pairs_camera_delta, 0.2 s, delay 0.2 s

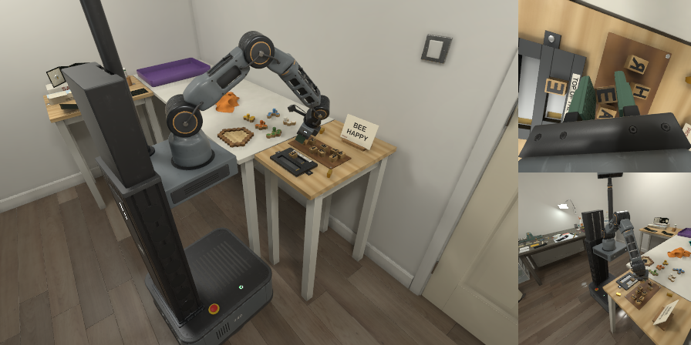R 184 -155 1257, -26 49 83, 47 -69 55, 29. Base. Camera 702, -5 -80 -59

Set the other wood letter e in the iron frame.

position x=-15 y=+20 z=-21 rotation rx=-8.2 ry=-19.3 rz=-41.5 grip=-29 | base forward=+0 left=+0 turn_left=+0.0
